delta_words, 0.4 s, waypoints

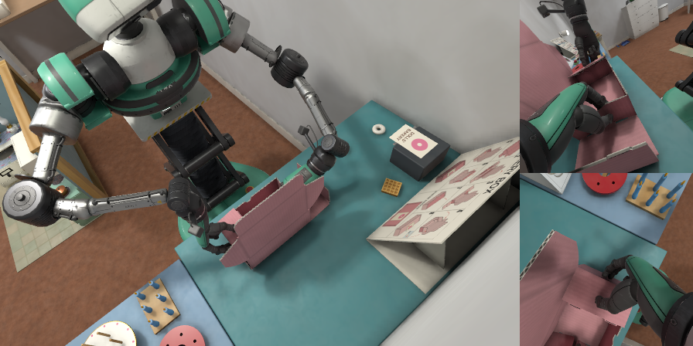R -219 810 345, 69 71 15, -58 67 -46, 44, tips 16 21 124, 24 77 125, 6 82 125, -10 40 66, -21 39 60. L -65 856 490, -31 95 1, 75 24 61, 0, tips 16 -40 123, 27 -51 126, 6 -53 126, -10 -43 56, -22 -42 50. Camera 1633, -14 82 56, 98 17 0

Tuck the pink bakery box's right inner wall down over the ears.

R right 4 down 10 away 3 tipnear 10 tipleft 13 close 2t499504499i500499500m500497500r500500500l500500500 L left 1 down 12 away 2 tipaway 2 tipleft 1t503476488i492515493m499516491r500500500l500500501
